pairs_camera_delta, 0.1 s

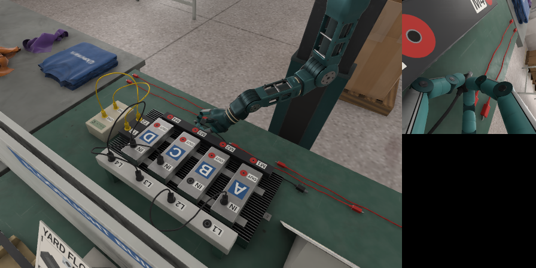R -3 -51 1021, -65 0 76, 33 -90 28, 6, tips 0 -16 151, 3 2 150, -13 7 151. Base. Camera 769, 3 -67 -74

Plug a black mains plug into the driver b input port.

position x=+6 y=-14 z=-7 rotation rx=-0.4 ry=+3.7 rz=-0.5 grip=-6 thumb thumb_x=-1 thumb_y=+15 thumb_z=-8 index index_x=-9 index_y=-6 index_z=-6 middle middle_x=+16 middle_y=-15 middle_z=-12 | base forward=+0 left=+0 turn_left=+0.0
